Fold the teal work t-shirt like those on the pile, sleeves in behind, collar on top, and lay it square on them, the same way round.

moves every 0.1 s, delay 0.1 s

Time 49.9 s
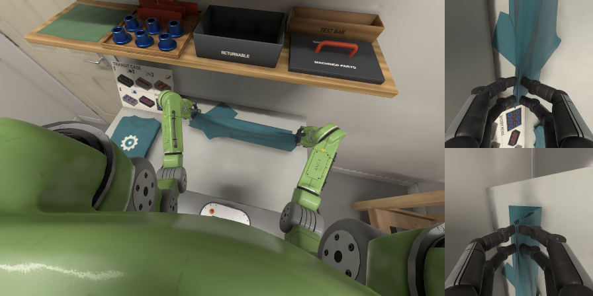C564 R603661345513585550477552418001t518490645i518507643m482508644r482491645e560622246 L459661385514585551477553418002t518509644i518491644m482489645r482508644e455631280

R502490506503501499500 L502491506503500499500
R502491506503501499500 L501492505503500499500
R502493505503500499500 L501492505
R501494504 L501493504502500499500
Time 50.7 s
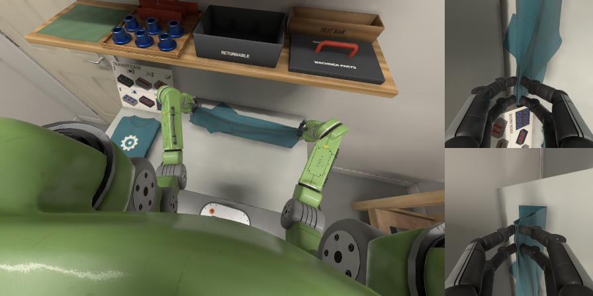C564 R604655350515582556478558422001t518490645i518507643m482508644r482491645e561622247 L460655390516581556478558422002t518509644i518491645m482489645r482508644e455630282

hold
hold
R500499498
L499498498
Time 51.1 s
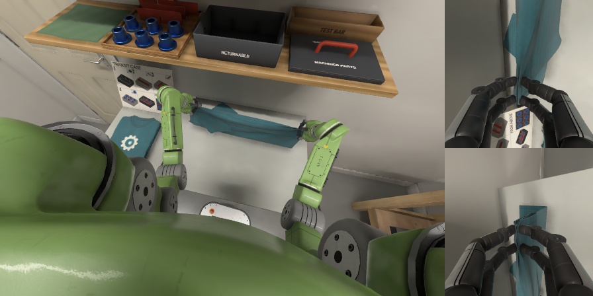C564 R604655350515581556478558422001t518490645i518507643m482508644r482491645e561622247 L460655390516581556478558422002t518509644i518491645m482489645r482508644e455630282

hold
hold
hold
hold
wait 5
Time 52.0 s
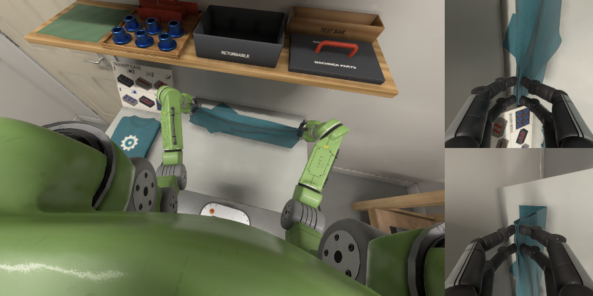C564 R604655350515581556478558422001t518490645i518507643m482508644r482491645e561622247 L460655390516581556478558422002t518509644i518491645m482489645r482508644e455630282

hold
R499501495 L499502495
R498503492499500500500 L498504492499500500500
R497505490 L497505490
R497505489 L497505489499500501500
